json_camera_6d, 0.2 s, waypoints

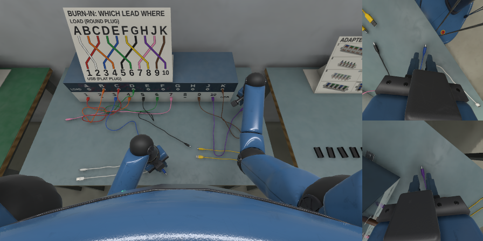R 333 -83 884, 16 32 93, 69 64 -34, 21. L -85 198 727, 18 52 83, -76 61 -21, 21. Base. Head 0 62. Camera 803, 0 -47 -88
{"right": {"position": [0.333, -0.083, 0.884], "rotation": [0.708, -0.696, 0.117, 0.687, 0.642, -0.341], "gripper": 0.021}, "left": {"position": [-0.085, 0.198, 0.727], "rotation": [0.621, 0.595, -0.511, -0.762, 0.611, -0.215], "gripper": 0.021}, "base": [0.000, 0.000, 0.000], "head": [0.001, 1.082]}

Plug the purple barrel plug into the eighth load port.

{"right": {"position": [0.332, -0.072, 0.906], "rotation": [0.697, -0.707, 0.123, 0.699, 0.631, -0.336], "gripper": 0.021}, "left": {"position": [-0.085, 0.198, 0.727], "rotation": [0.621, 0.595, -0.511, -0.762, 0.611, -0.215], "gripper": 0.021}, "base": [0.000, 0.000, 0.000], "head": [-0.001, 1.081]}
